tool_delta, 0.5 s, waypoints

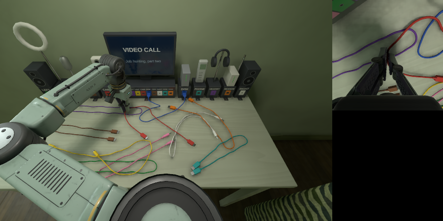R -201 539 470, 0 100 -1, 89 0 -46, 3. Base. Head 0 50. Camera 574, 0 76 65, 100 0 0

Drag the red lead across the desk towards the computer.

R502501506500500500497 B500500500
